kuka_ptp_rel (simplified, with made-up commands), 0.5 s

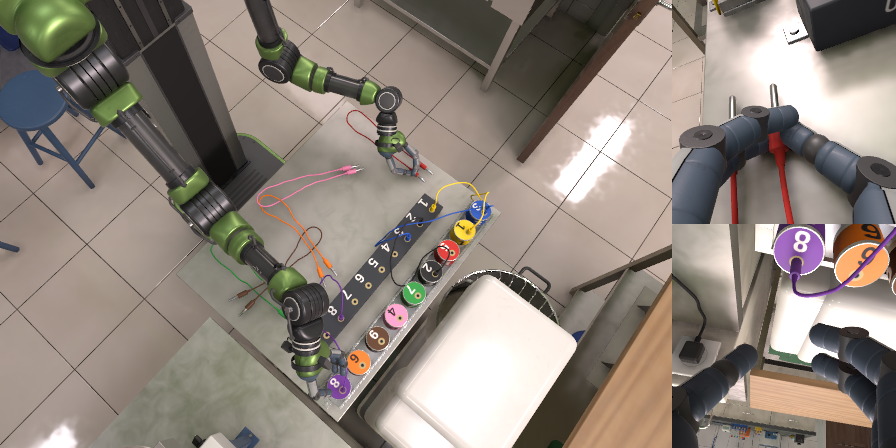R joints 4 43 67 -39 -67 -98, 837 -340 222, 53 -2 -85, -24 96 -17, 36, tips 0 -27 146, 12 26 147, -12 26 146. L joints 21 2 91 47 -78 22, 614 293 17, 82 -1 -57, -24 -91 -34, 0, tips 0 6 142, 12 1 143, -12 -15 146. Torso joints 623. Base. Camera 855 -362 1369, -21 26 -94, 76 65 1

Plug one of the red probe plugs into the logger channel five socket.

R: PTP_REL {A1 0.04, A2 -0.16, A3 0.35, A4 0.08, A5 -0.09, A6 -0.12}
L: PTP_REL {A1 0.45, A2 -2.73, A3 9.27, A4 -6.39, A5 -9.30, A6 -2.94}
L: SET_thumb({thumb_x 0.0, thumb_y 1.1, thumb_z 1.3})
